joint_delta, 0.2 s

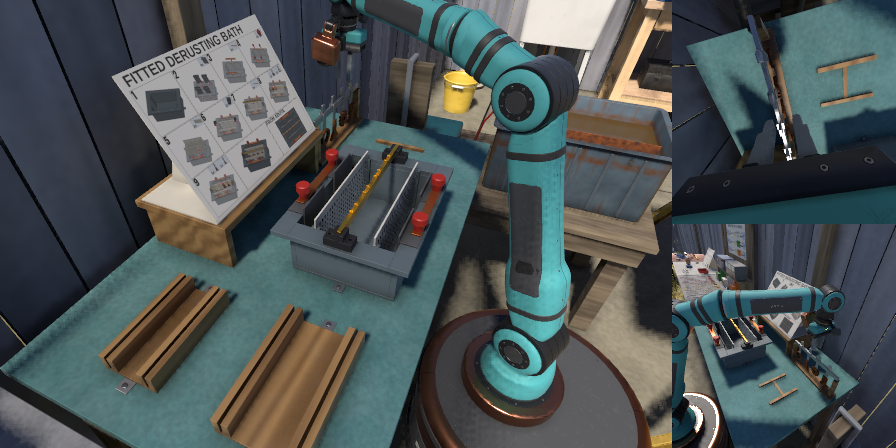R joints 19 13 71 0 96 -116, 743 -239 205, 0 1 -100, -99 -12 0, 25. Base. Camera 165 759 639, 39 -65 -65, -86 -52 0

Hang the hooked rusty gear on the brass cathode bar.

R513525488497485487500 B500500500
